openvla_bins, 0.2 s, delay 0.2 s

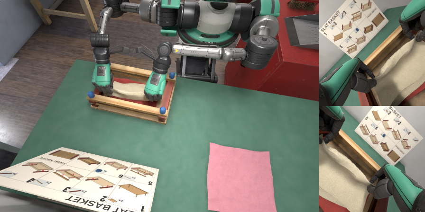R -225 -71 774, 0 50 87, -6 87 -49, 0, tips 15 37 124, 16 53 125, 6 44 67, -10 41 62, -21 39 55. L -32 -42 745, 1 44 90, 40 -82 40, 0, tips 15 -38 124, 17 -53 125, 7 -43 68, -10 -41 60, -21 -40 55. Base. Camera 1511, 1 -48 -88

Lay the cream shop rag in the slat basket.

128 128 128 127 127 128 26 128 127 128 128 129 128 128 128 129 128 128 129 128 128 129 128 129 129 125 127 128 27 128 129 128 128 127 128 128 129 129 128 128 129 128 128 128 128 128 128
